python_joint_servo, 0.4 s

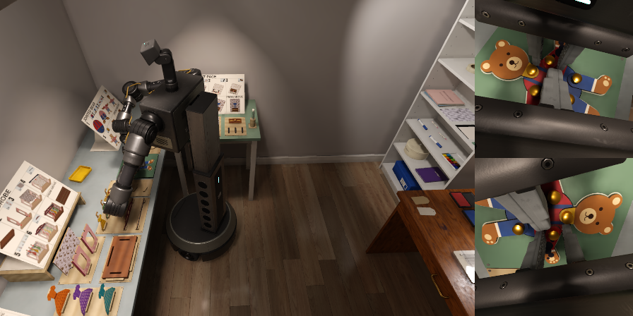R joints 80 -19 -116 87 -67 -8 69, 358 97 17, 0 0 -100, 80 60 0, 26. L joints 7 48 -60 129 -12 -42 -141, 332 115 21, 44 -60 -67, -80 -60 0, 0. Torso joints 798. Base. Camera -697 1062 1318, 25 -66 -71, -94 -35 0
right.servo_j([1.394, -0.331, -2.022, 1.510, -1.168, -0.142, 1.212])
right.gripper.move(0.026)
left.servo_j([0.130, 0.831, -1.052, 2.260, -0.213, -0.726, -2.469])
left.gripper.move(0.000)
torso.move(0.798)
base.move(0.000, 0.000, 0.000)

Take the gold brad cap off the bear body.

right.servo_j([1.394, -0.331, -2.022, 1.508, -1.167, -0.141, 1.209])
right.gripper.move(0.000)
left.servo_j([0.127, 0.828, -1.052, 2.258, -0.210, -0.727, -2.473])
